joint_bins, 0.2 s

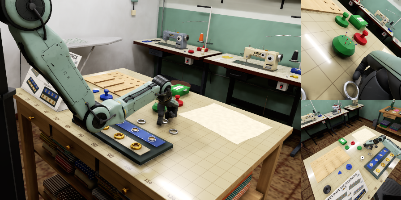R joints -57 24 81 12 -69 -19, 387 573 -1, 0 0 -100, 26 96 0, 30, tips 22 22 129, 22 90 130, 8 53 90, -14 49 80. Torso joints 704. Base. Camera 540 -622 595, -18 91 -37, 97 22 7

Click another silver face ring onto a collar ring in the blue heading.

128 128 128 128 128 128 59 128 131 128 129 125 128 128 128 128 128 128 128 128 128 128 128
